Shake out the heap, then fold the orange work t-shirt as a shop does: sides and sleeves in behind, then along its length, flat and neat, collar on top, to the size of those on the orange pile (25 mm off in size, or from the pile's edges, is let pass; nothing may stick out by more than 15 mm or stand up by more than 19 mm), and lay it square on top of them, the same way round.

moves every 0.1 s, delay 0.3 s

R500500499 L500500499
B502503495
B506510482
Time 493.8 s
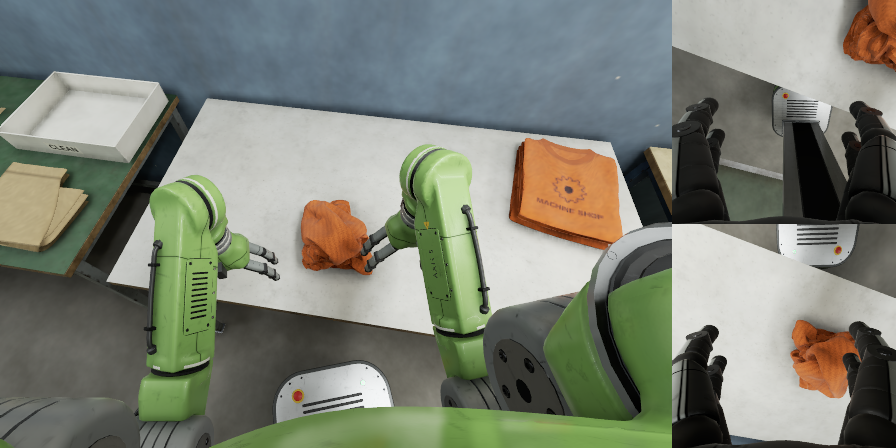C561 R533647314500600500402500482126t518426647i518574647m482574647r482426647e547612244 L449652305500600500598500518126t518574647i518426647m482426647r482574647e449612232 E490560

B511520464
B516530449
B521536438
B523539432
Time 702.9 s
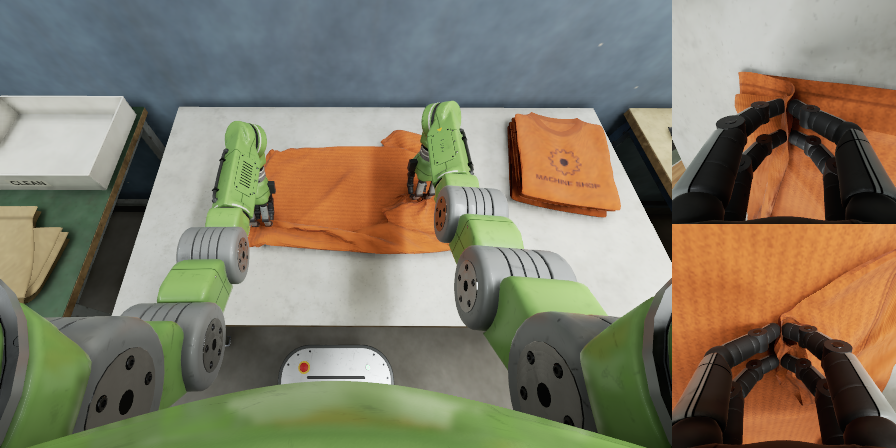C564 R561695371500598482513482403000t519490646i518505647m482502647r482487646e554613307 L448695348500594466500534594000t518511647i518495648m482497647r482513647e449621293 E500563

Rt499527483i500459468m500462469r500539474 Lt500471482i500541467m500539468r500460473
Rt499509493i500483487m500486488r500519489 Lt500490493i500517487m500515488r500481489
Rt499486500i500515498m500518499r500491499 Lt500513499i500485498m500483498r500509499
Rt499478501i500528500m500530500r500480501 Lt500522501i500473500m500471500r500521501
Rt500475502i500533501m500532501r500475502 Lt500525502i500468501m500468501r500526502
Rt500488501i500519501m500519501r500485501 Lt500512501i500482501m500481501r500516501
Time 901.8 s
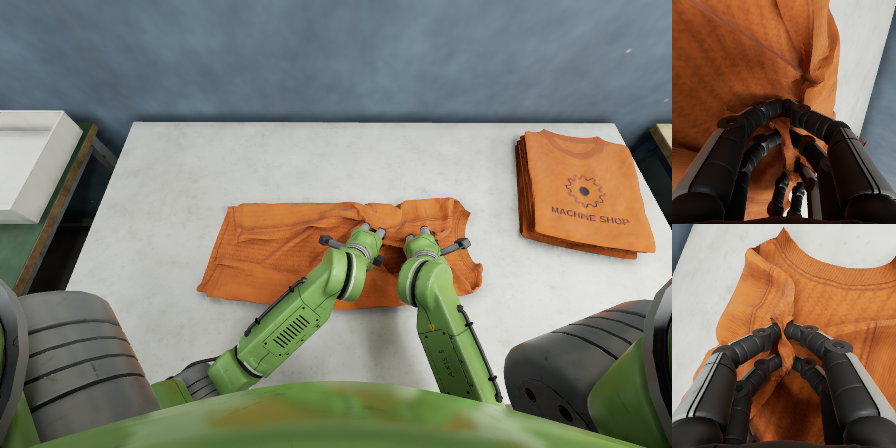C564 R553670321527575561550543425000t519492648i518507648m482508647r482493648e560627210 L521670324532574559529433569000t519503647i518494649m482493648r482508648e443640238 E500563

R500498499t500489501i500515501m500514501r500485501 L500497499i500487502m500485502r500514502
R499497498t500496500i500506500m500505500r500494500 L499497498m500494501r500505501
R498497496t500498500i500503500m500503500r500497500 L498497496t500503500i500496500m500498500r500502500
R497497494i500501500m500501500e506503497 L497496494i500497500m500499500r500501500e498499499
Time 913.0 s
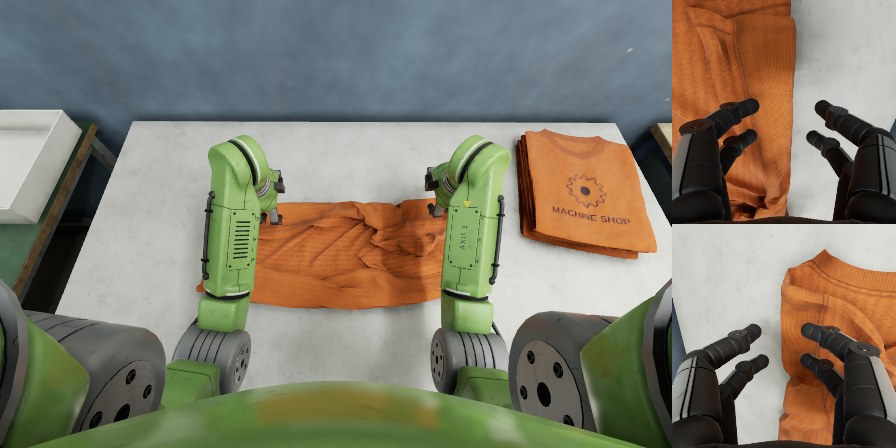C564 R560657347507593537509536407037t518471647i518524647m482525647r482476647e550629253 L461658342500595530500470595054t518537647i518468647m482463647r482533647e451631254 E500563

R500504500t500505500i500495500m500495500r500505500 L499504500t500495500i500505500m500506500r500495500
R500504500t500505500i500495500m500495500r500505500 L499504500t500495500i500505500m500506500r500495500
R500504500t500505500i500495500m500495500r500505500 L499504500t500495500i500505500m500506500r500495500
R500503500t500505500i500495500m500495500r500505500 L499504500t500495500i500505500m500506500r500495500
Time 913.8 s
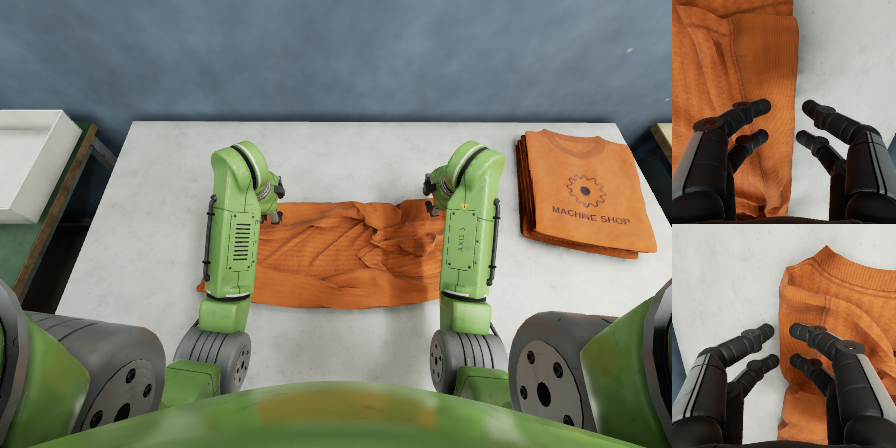C564 R560661348507593537510536407013t518484647i518513647m482513647r482487647e549630253 L460662343500595530500470595029t518525647i518480647m482476647r482521647e451632254 E500563

Rt500508497i500488495m500488495r500512495 Lt500495500i500505500m500506500r500494500
Rt500502499i500498499m500498499r500502499 Lt500495500i500506500m500506500r500494500
Rt500504499i500495499m500494498r500506498 Lt500495500m500506500
Rt500499501i500505502m500503501r500497501 Lt500495500
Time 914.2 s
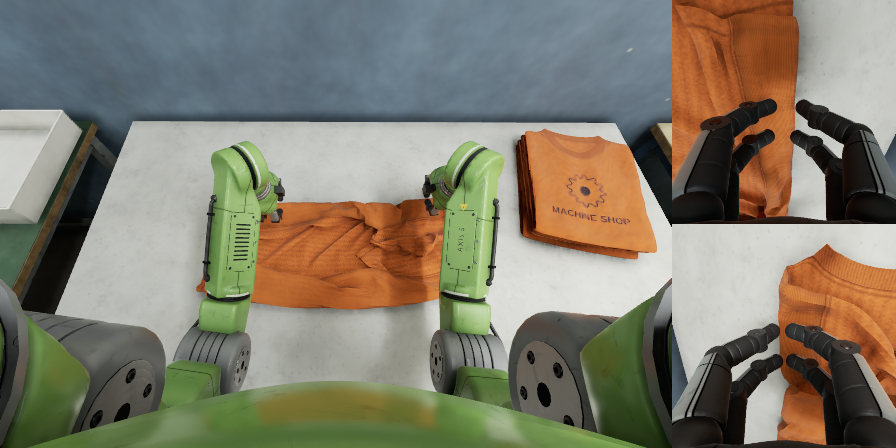C564 R560661348507593537510536407002t518490646i518508645m482508646r482492646e549630253 L460662343500595530500470595017t518518647i518486647m482483647r482514647e451633254 E500563

Ri500504502 Lt500498499i500504498m500504498r500496498
Rt500499501r500497501 Lt500493497i500511495m500511495r500489495
Rm500501501 Lt500498500i500499500m500501500r500501500
R500501499 L500501499m500498501
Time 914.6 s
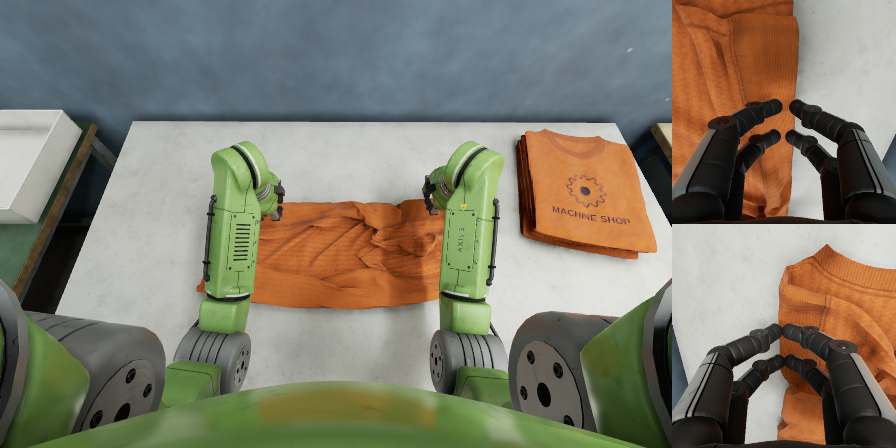C564 R560661348507593537510536407000t518491646i518507646m482508646r482493646e549630253 L460662343500595530500470595005t518512647i518491647m482490647r482509647e451633254 E500563

R500507499 L500507499m500498501
R500513499 L501513499i500498501
R500516499 L500516499
R500517499 L500517499
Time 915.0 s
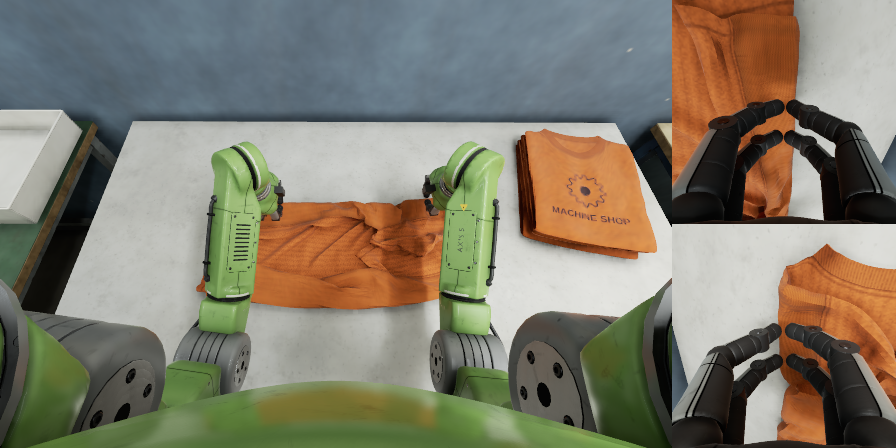C564 R560662348507593537510536407003t519491647i518509647m482510647r482491646e549630253 L460663343500595530500470595002t518509646i518492646m482491646r482509646e451633254 E500563

R500517499 L500517499
R500517499 L500516499
R500510499 L500510499
hold
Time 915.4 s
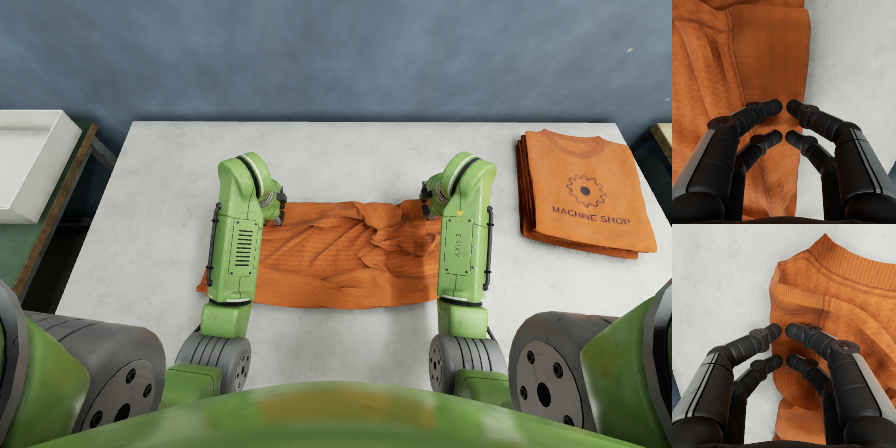C564 R560669348507593537510536407003t519491647i518509647m482509647r482491646e549632251 L460670343500595530500470595003t518510646i518490647m482491646r482509646e451634252 E500563

hold
Rm500501500
hold
hold
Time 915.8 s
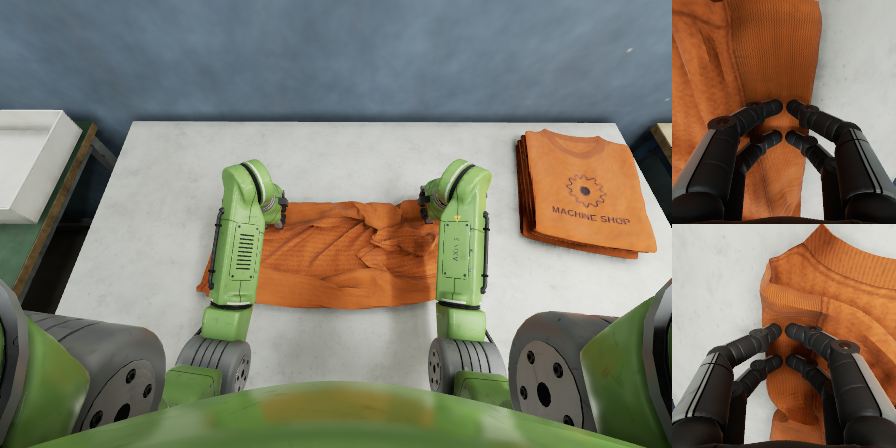C564 R560672348507593537510536407003t519491647i518509647m482509647r482491646e549633250 L460673343500595530500470595003t518510646i518491646m482491646r482509646e451635251 E500563

L497500499500499500500
L494500498500498500500m500499501
L492500497500498500500
Rm500501501 L492500496500498500500
L492500496500498500500
L491500497500497500500m500498500
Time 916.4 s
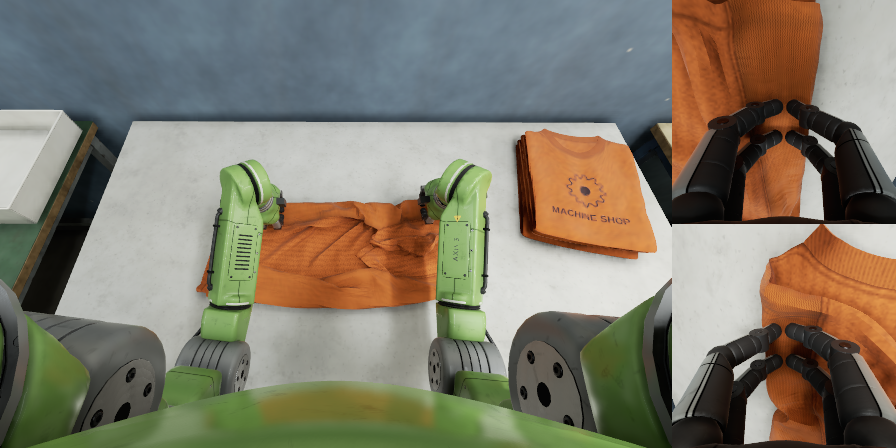C564 R560672348507593537510536407003t519491647i518509647m482509646r482491646e549633250 L459673343500595530499470595003t518510646i518491646m482491646r482509646e451635251 E500563

Rm500502500 L491500497
L492500497500498500500
L492500497500497500500i500499501m500498501
L492500497i500498501
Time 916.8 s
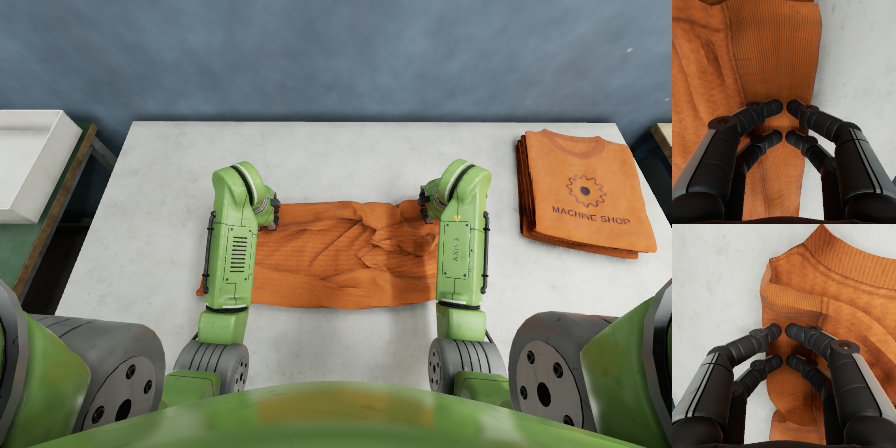C564 R560672348507593537510536407003t519491647i518509647m482509647r482491646e549633250 L455673342499595530495470595003t518510646i518491646m482491646r482509646e450636249 E500563

Rm500501501 L494500498500498501500
hold
Rm500500501
hold
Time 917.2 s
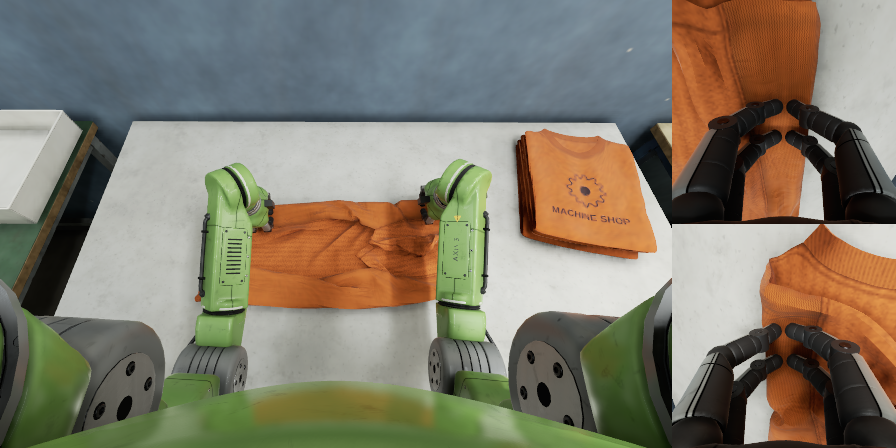C564 R560672348507593537510536407003t518491647i518509647m482510646r482491646e549633250 L452673341498595530492470595003t518510646i518491647m482490646r482509646e450636248 E500563

hold
L497500499
L494500499
L493500499500499500500
L493500499500498500500
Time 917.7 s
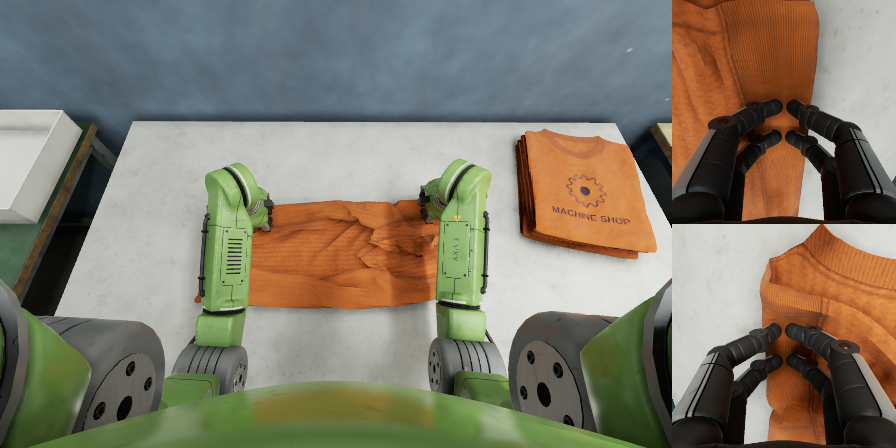C564 R560672348507593537510536407003t519491647i518509647m482510647r482491646e549633250 L452673341497595530492470595003t518510646i518491647m482490647r482509646e450636248 E500563

Rm500500499 L493500499
L493500499500499500500i500498500
L493500499500499500500
L493500499
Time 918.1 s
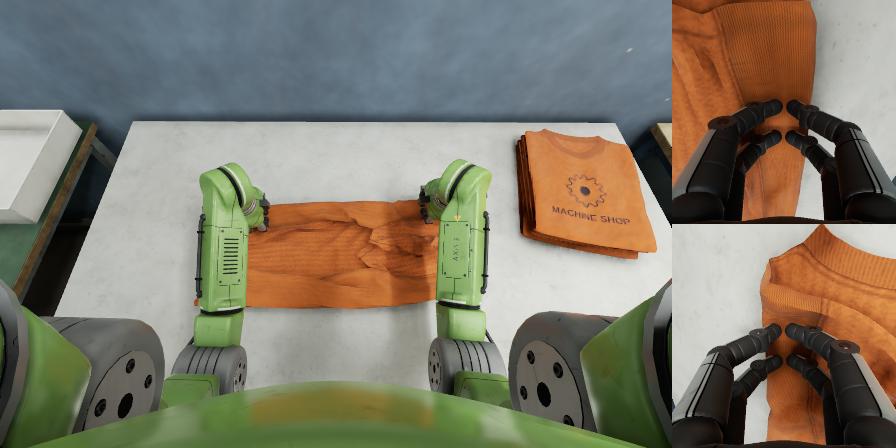C564 R560672348507593537510536407003t518491647i518509647m482510647r482491646e549633250 L449673341497595530490470595003t518510646i518491647m482490647r482509646e450636248 E500563

L496500499501499500500
hold
hold
Li500500501
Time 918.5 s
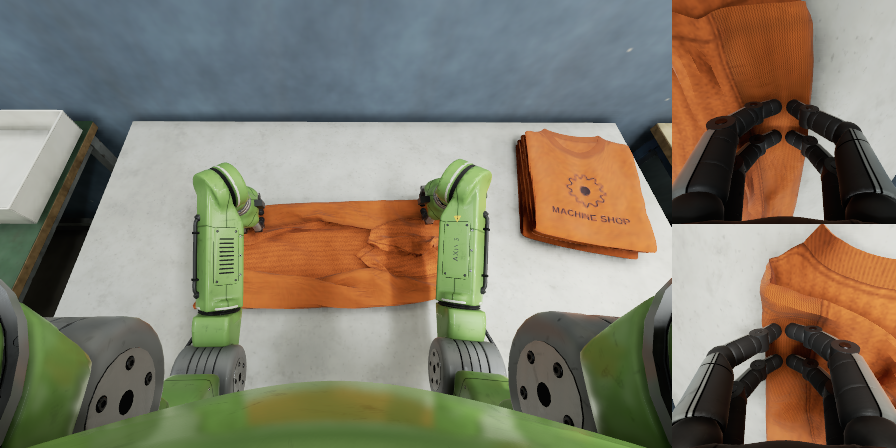C564 R560672348507593537510536407003t519491647i518509647m482509646r482491646e549633250 L446673340497595530489470595004t518509646i518490646m482490647r482509646e450636248 E500563

hold
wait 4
R500489499 L499490499
R500478499 L499479499
R499474498 L500475500m500500501
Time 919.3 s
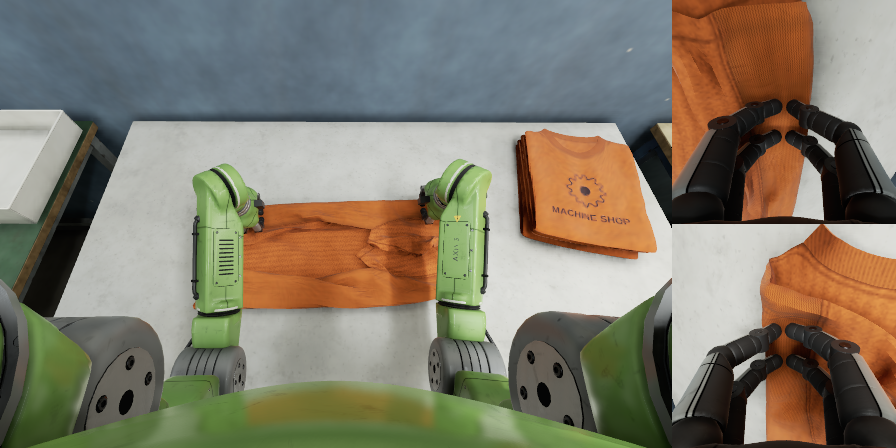C564 R560672348507593537510536407003t519491647i518509647m482509646r482491646e549633250 L447673340496595530489469595003t518510646i518490647m482490647r482509646e450636248 E500563

R499477495 L500478500i500501499m500501499
R498481491504504500500 L500484499m500501499
R497484488508508501500 L500490499
R496488484511509501500 L500495499
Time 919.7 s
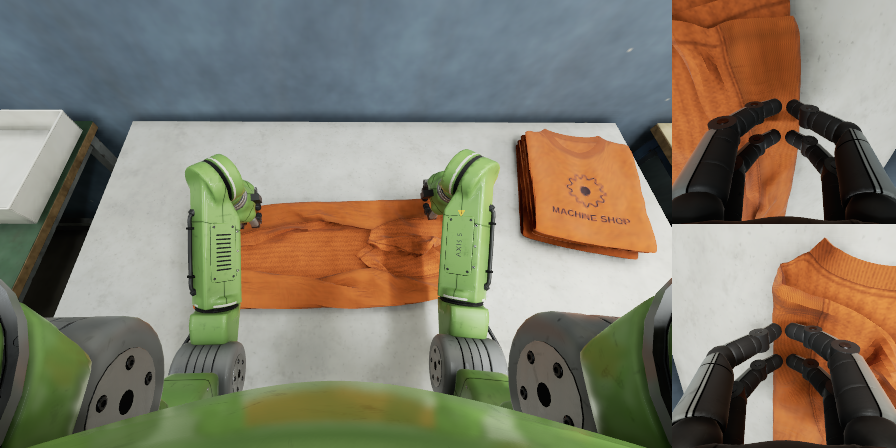C564 R560665347507593537510536407003t519491647i518509647m482509646r482491646e549631251 L446666340496595531489469594004t518510646i518490647m482489647r482509646e450634249 E500563

R496490482511509501500
R495492482511510501500
R495494482511510501500
R494497483510509501500
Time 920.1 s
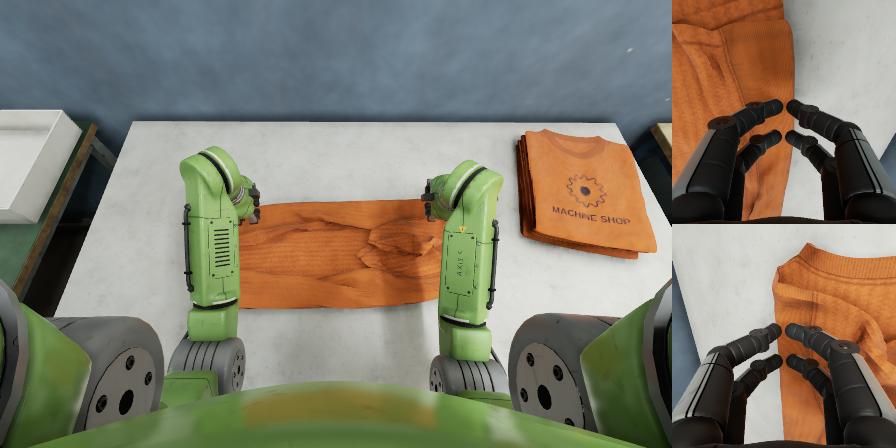C564 R559658342510588547500547412003t519491647i518509647m482509646r482491646e549632243 L446662340496595530489469594003t518510646i518491646m482490646r482509646e450633250 E500563

R494499484508508501500
R493502484508508501500
R493504484508509501500
R493505485508509501500
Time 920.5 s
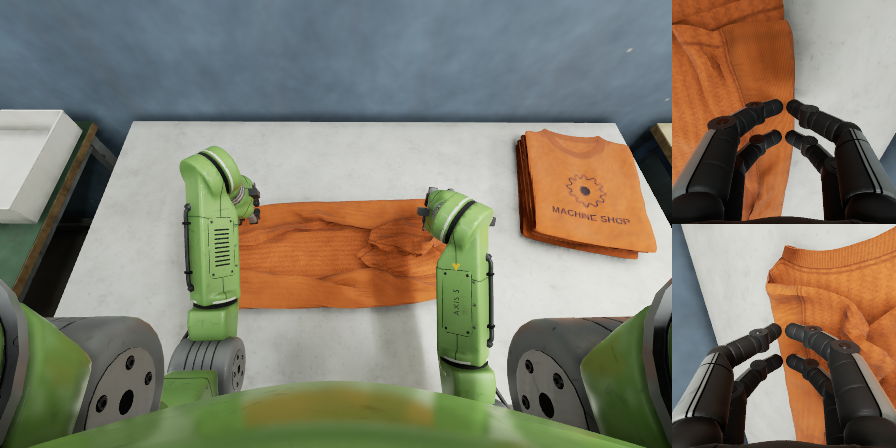C564 R557656336516580557487559420003t519491647i518509647m482509646r482491646e549633229 L446662341496595530489469595003t518510646i518491646m482490646r482509646e450633251 E500563

R494507488508507501500
R496510491505504501500
R497513493
R498515496
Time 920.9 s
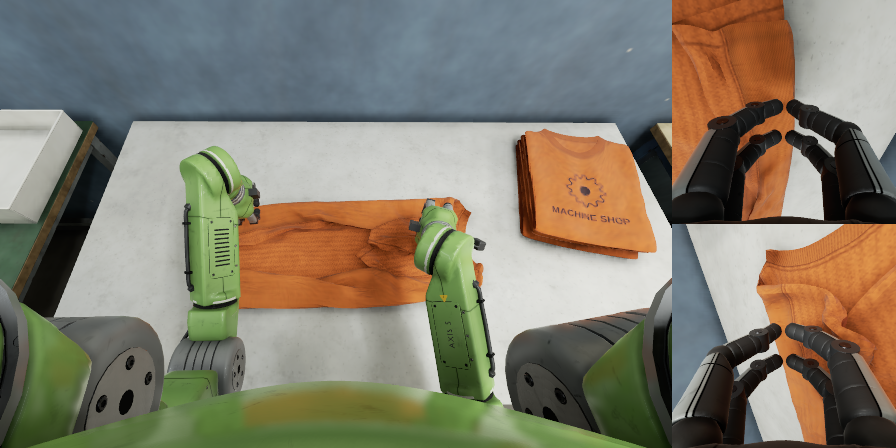C564 R554657330523574564477568430003t519491647i518509647m482509646r482491646e553632218 L446662341496595530489469595003t518510646i518491646m482490646r482509646e450633251 E500563

R499517498
R499517499
R499517498
R499517498
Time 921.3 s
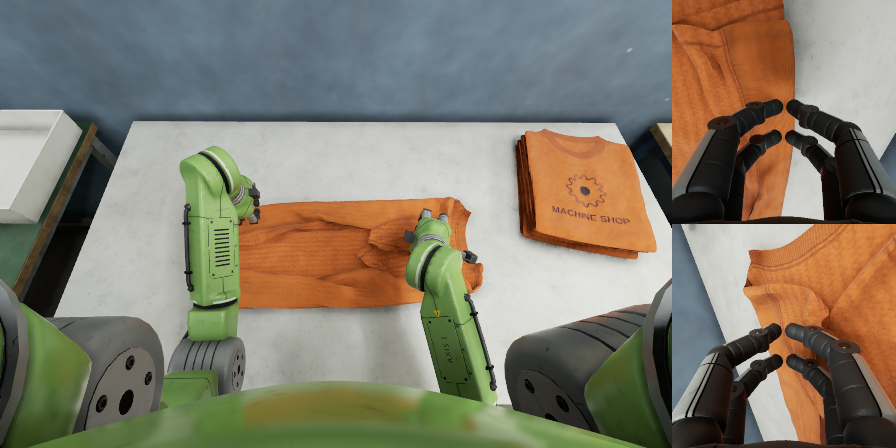C564 R553663328524572565475569432003t519491647i518509647m482510646r482491646e556631213 L446662341496595530489469594003t518510646i518491646m482490646r482509646e450633251 E500563

R499516498
R499510499
Rm500500501
hold
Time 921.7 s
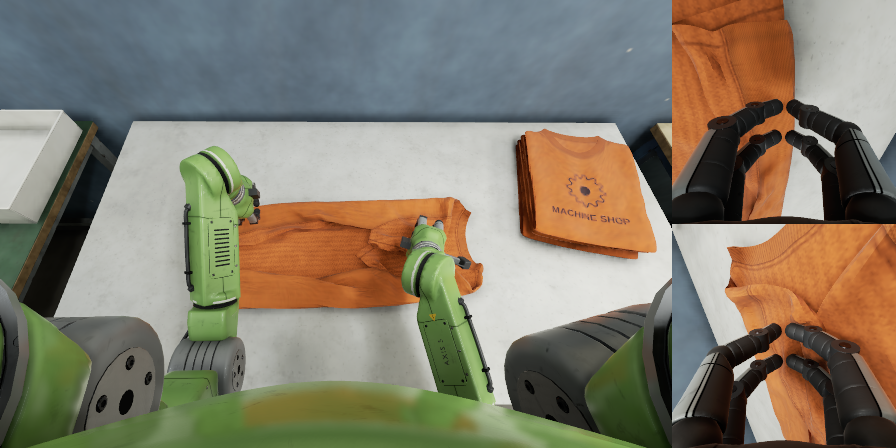C564 R553670327524572565475569432003t519491647i518509647m482509646r482491646e557632212 L446662341496595530489469594003t518510646i518491646m482490646r482509646e450633251 E500563

Rm500502501
Ri500502500
R500500500i500503501m500503501
R500494500
R500488500i500504501
R499485499m500503501
R496484499i500501500m500501500
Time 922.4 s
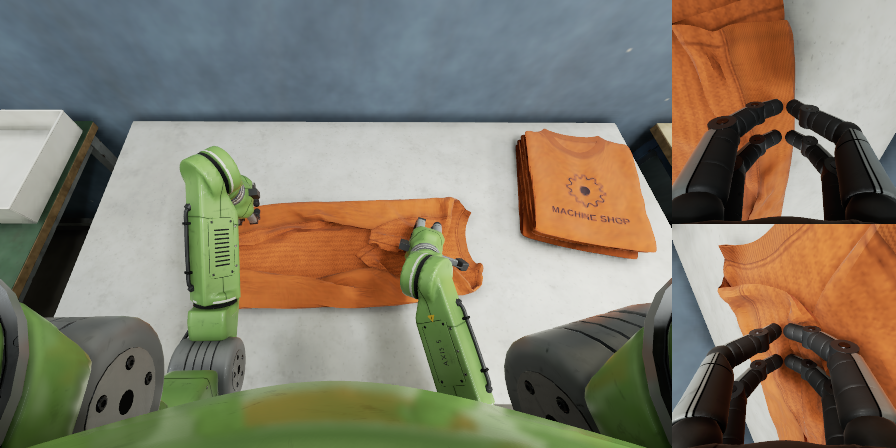C564 R553672327524572565475569432001t519491647i518508646m482508646r482491646e557632212 L446662341496595530489469594003t518510646i518491646m482490646r482509646e450633251 E500563

R492483499i500499500m500499500
R488482500500501500500
R485482500
R484483500
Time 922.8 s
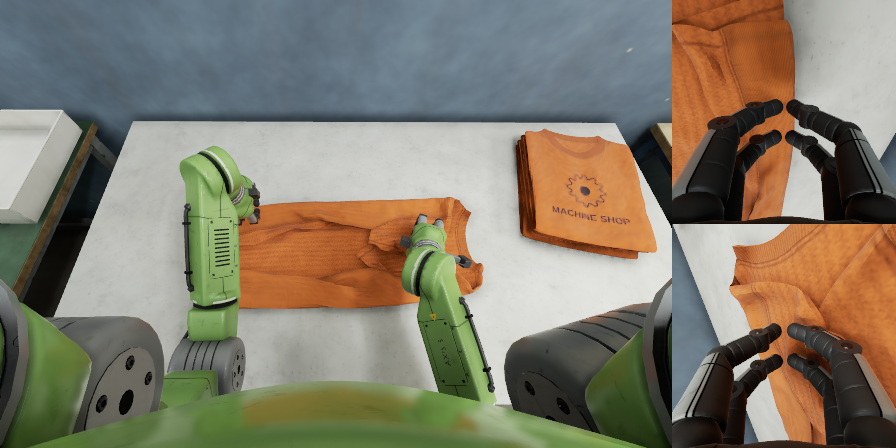C564 R552667327523572565475569432005t519491647i518511647m482511647r482491646e557632213 L446662341496595530489469595003t518510646i518491646m482490646r482509646e450633251 E500563

R489489500
hold
hold
hold
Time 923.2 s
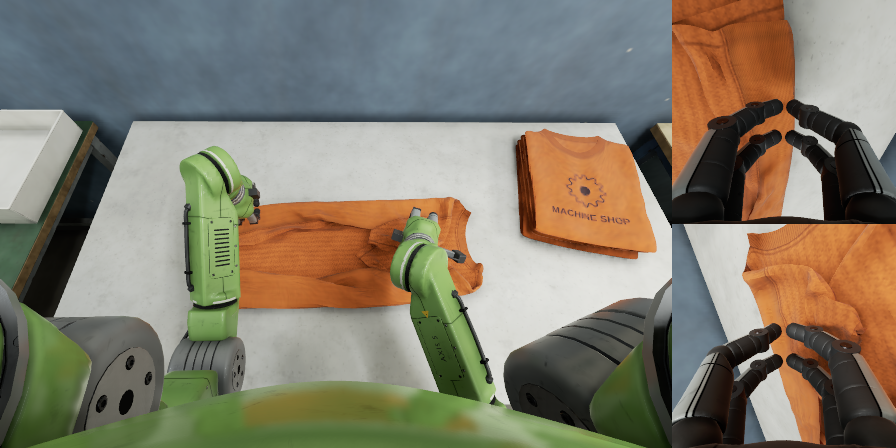C564 R546659327524572565475569432003t519491647i518510647m482510647r482491646e560632217 L446662341496595530489469594003t518510646i518491646m482490646r482509646e450633251 E500563

hold
R490500500
R479501501
R474502501
R476501501
